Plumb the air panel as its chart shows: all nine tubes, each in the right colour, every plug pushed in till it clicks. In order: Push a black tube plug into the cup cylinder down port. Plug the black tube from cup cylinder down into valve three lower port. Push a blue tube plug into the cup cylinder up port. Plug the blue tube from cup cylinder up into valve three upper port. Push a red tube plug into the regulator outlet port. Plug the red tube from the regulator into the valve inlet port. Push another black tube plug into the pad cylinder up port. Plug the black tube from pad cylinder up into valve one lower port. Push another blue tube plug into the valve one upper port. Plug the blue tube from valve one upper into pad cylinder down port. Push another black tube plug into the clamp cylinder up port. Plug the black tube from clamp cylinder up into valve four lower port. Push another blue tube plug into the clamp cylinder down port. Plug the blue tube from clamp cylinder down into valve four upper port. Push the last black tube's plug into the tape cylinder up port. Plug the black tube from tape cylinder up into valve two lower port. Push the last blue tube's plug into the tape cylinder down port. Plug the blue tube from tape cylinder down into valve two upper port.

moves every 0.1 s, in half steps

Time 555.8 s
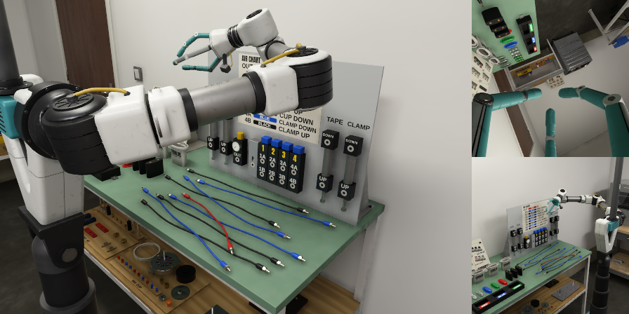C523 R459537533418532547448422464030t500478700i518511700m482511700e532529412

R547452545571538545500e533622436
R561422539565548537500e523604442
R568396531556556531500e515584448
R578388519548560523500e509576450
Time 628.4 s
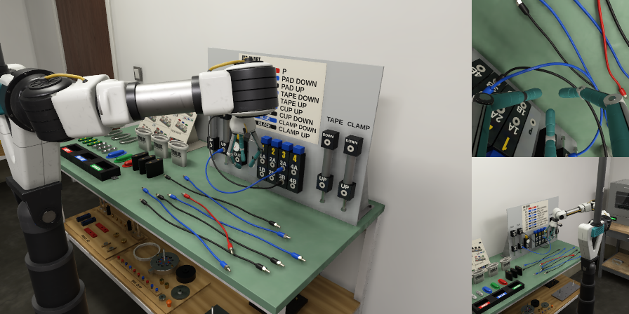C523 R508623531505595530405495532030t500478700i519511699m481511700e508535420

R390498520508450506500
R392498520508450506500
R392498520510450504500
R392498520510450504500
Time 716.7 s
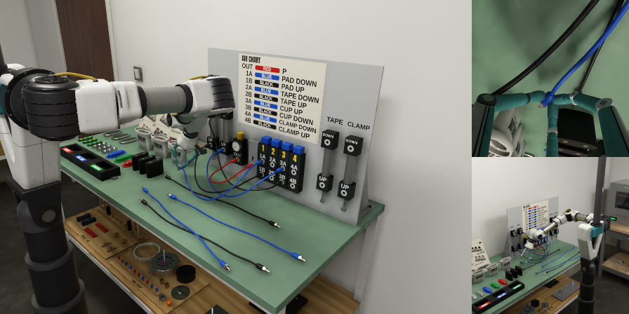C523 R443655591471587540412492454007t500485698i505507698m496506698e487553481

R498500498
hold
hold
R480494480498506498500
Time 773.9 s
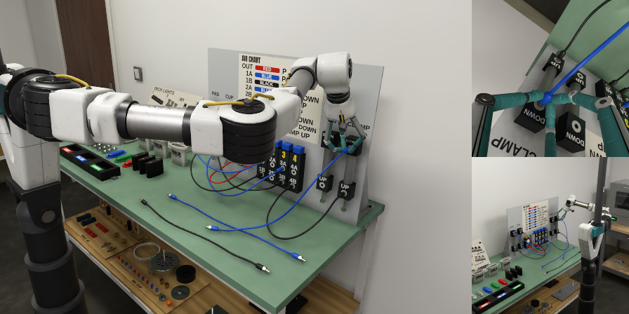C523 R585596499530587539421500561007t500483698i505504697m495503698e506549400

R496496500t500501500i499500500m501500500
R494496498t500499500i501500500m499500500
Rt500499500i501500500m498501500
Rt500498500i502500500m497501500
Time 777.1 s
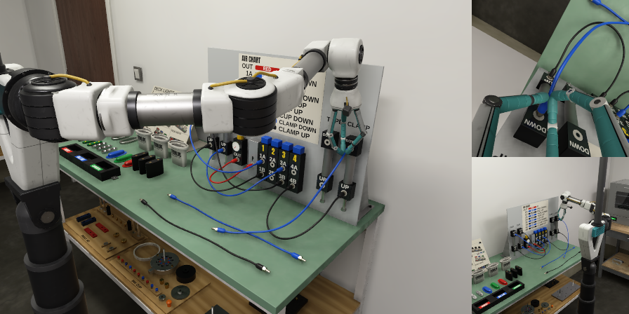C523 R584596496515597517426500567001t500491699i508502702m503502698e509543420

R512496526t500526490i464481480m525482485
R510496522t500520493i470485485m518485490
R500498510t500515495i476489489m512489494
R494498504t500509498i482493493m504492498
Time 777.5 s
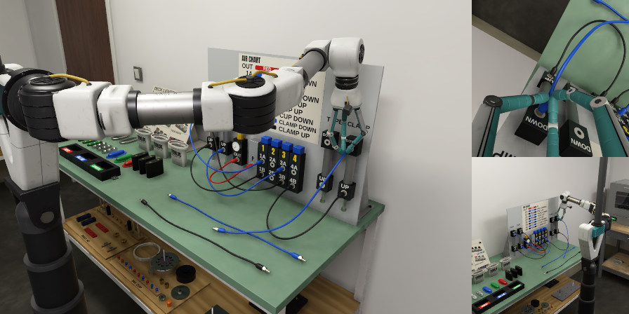C523 R585596497516597517426500568002t500491699i509502702m503503698e509543422

R492500500t500508498i483493493m504493498
R490500500
hold
hold
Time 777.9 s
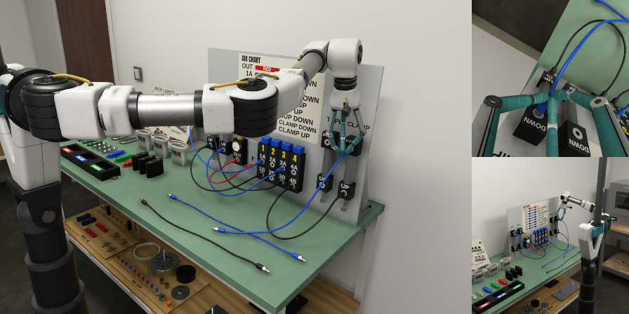C523 R584596497516597518426500567002t500490699i509503702m502502698e509544419

Rt500510497i482492492
Rt500511497i481492492m507492496
Rt500512496i479491491m509491495
hold
Rt500508497i485494493m503495497
Rt500499499i496501496m492501500
Rt500494500i504505497m485505501
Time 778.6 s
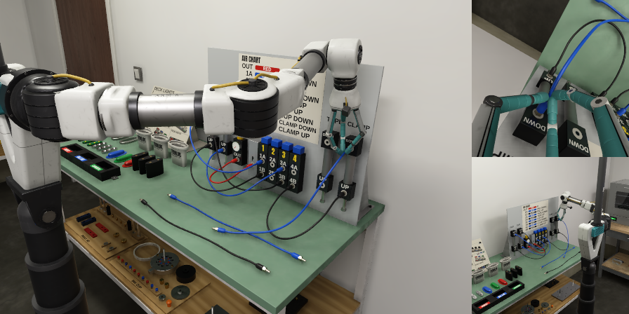C523 R584596497516597518426500567002t500490699i509504702m501503697e509544419

Rt500493500i506505497m484506502
Rt500494501i506504500m486505502
Rm492503501
R496496498t500500501m499500500
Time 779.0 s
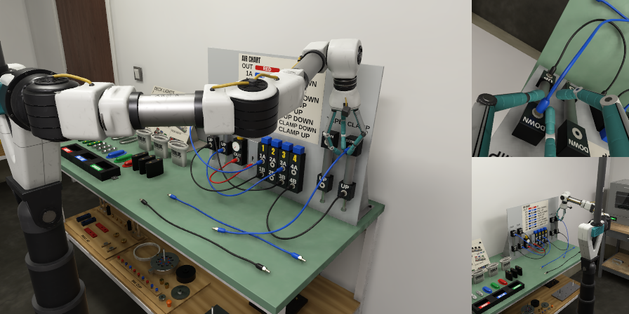C523 R584596497516597518426500567022t500483700i515509699m484509699e509544419

R494492496t500497500i503501500m499501500
R486476488t500496500i504502500m498501500
R476458476500498500500m498502500
R453450457502490500500
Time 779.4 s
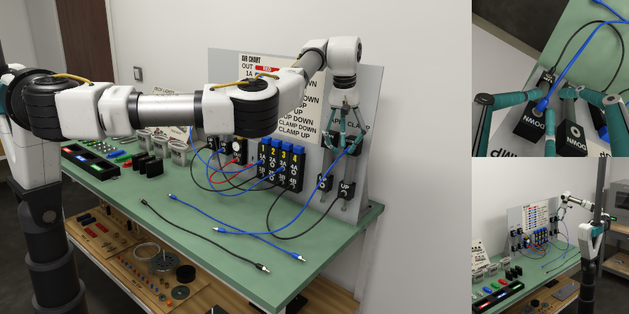C523 R583594496516597518426500567029t500479700i518510700m482510700e509543416

R433458441502480502500
R419484443504468504500e487502402
R417510457506460504500
R420532477506454506500
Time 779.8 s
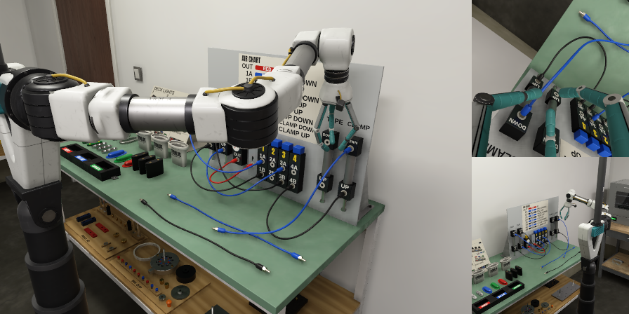C523 R571590487513597522417498555030t500479700i519511700m482511700e507543401

R422542491506450506500
R424544499506450506500
R424546501508450506500
R426548501508452506500
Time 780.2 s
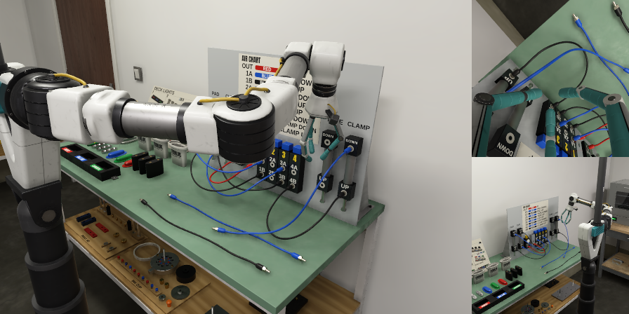C523 R559597487503596528405494529030t500479700i519511700m482511700e504546392

R426548501508452506500
R428550501506452506500
R426548503508450506500
R426548503508450504500
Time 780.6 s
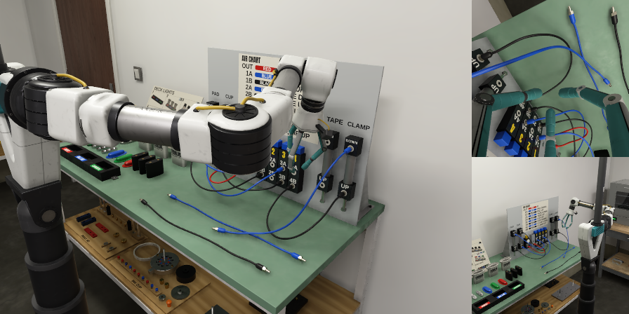C523 R546606487492595531400491502030t500479700i519511700m482511700e503549387

R426548501508452504500
R428548503506452504500
R426548503506452506500
R428548505506450506500
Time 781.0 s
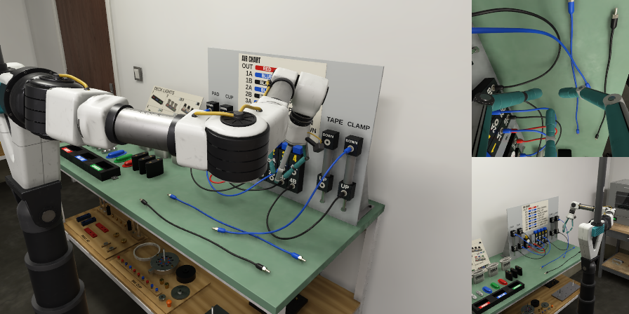C523 R534614487481593531404489473030t500479700i519511700m482511700e502551385

R426548505508450506500
R426550503508452504500e500510500
R426550503508452504500
R426550503506452504500
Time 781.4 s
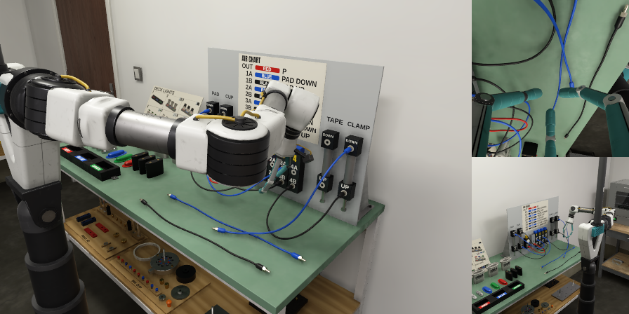C523 R523622488471591528414488450030t500479700i519511700m482511700e502553385

R428548505506452504500
R426548507506452504500
R426550507508452504500
R426550505508452506500
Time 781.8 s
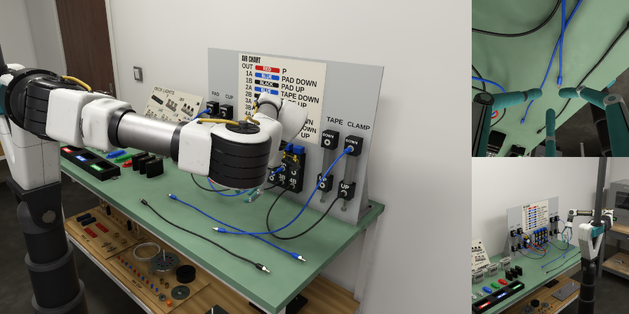C523 R509631488461589521434489426030t500479700i519511700m482511700e503556388

R428556507508452506500
R428566509506454504500
R430576511506458504500e506530534
R440578511504470502500e504528530
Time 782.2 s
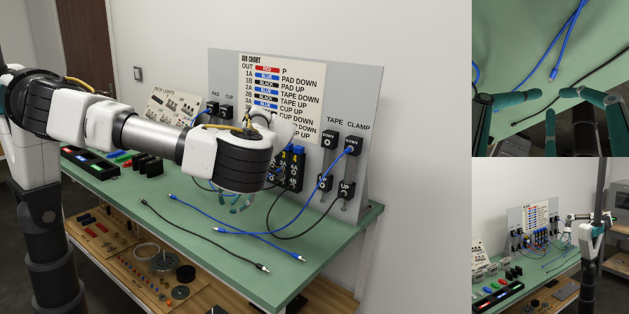C523 R497642489453587513457491410030t500479700i519511700m482511700e504561393

R456572509
R474550504
R486526502
hold
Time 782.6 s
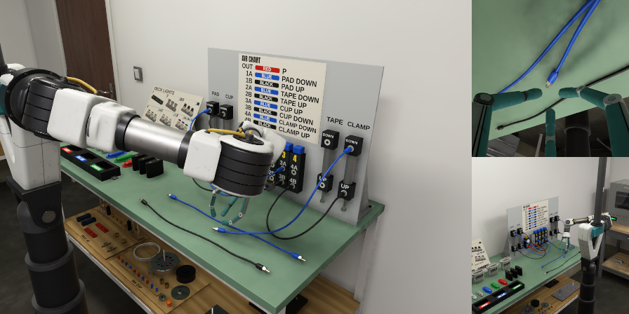C523 R492652490452587511463491407030t500479700i519511700m482511700e504564396

hold
hold
hold
R500524496500496500500
R500550494500492500500
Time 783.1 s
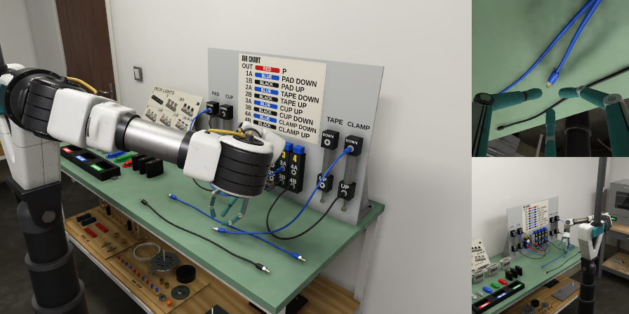C523 R492653490452587511463491407030t500479700i519511700m482511700e504565396

R500562494
R500552498t500504500i497499500m502498500
R498534498t500506500i495497500m504497500
R496522500t500506500m504497500
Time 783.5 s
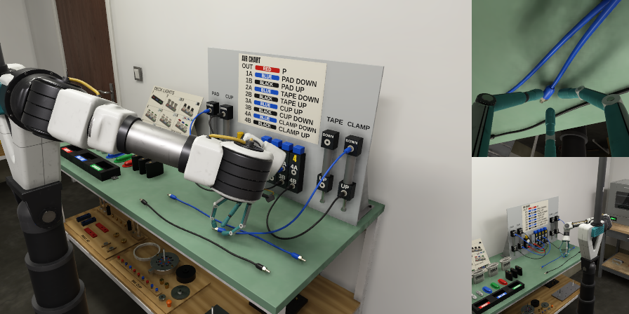C523 R492662489451587509466491406024t500482700i516510700m484509699e504569399

R496516500t500506500i495497500m504498500
R498512500t500500499i495497500m504498500
R496510498i501499500m504498500
Rm504498500
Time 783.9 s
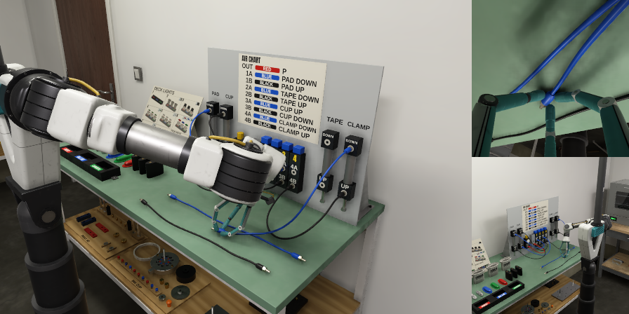C523 R492664489452587509466491406015t500484700i509508699m488507700e504570399

Rm501500500
Rt500509498i492492498m510493496
Rt500518494i481486492m521487490
R496502500t500525490i473481486m529482484
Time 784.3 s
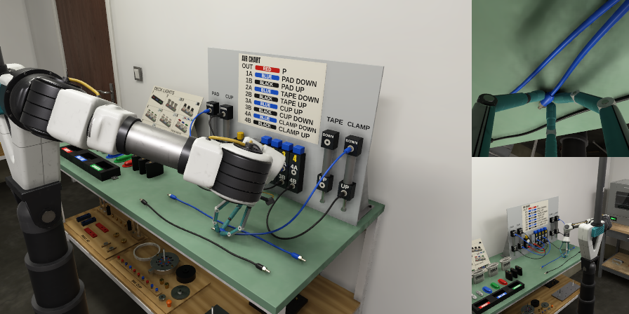C523 R492664489452587510466491406011t500484699i507507698m492506699e503570399

R496494498t500525490m522482487
R496486498m520481488
R496472498i477481487
R496460500t500517494i486485492m511485493
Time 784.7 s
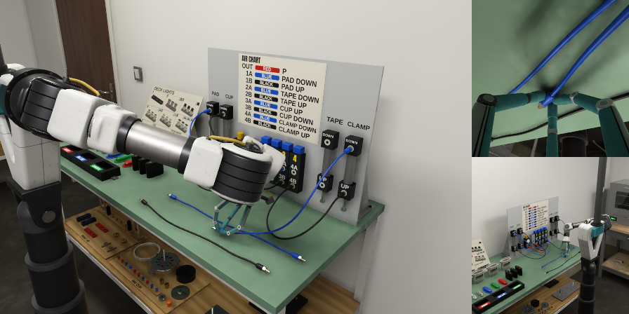C523 R492663489452587509466491406007t500486698i504507697m496506697e503569399

R496450500i487485493m510485494
R498446500m510484494e504474492
R498458500t500519494i487485493e502482492
Re502488496
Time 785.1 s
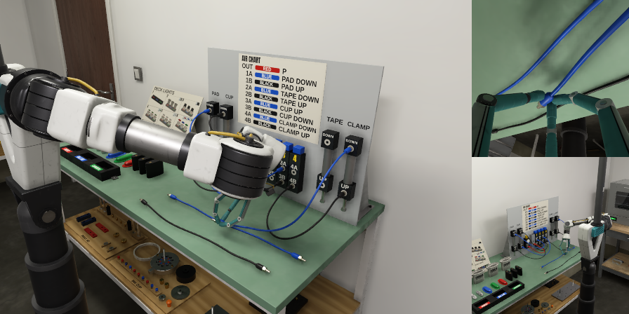C523 R492655489452587509466491406008t500484699i504507698m495505698e504566397

hold
Ri488484492m510484493
hold
hold
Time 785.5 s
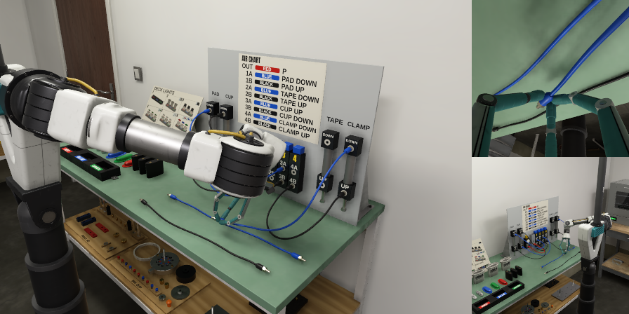C523 R492655489452587509466491406007t500484699i504506697m495505698e504565397

R500478502500510498500t500521493i489484493m509484494
R504458504500522498500
R514448508502536498500
R520452512502544498500
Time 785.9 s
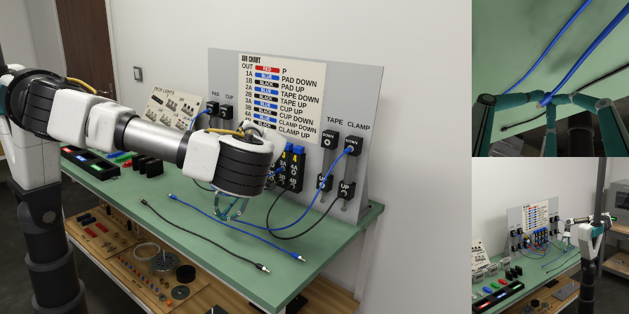C523 R493651490453587513460491409007t500484699i504506697m495504698e503563394

R528460516502548498500i490484493m508484494
R532466520500550498500
R534470522500550498500m507484495
R534474524500550498500
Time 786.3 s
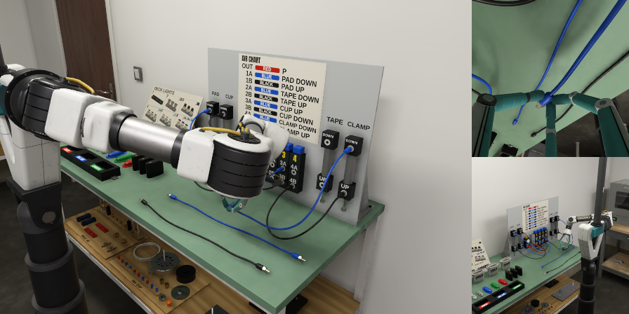C523 R499644494460588527434493426007t500484699i504506697m494504698e502561388

R534476524502550496500
R536478523502550496500i491484494m506484495
R536478523502550496500
R534480524502550498500
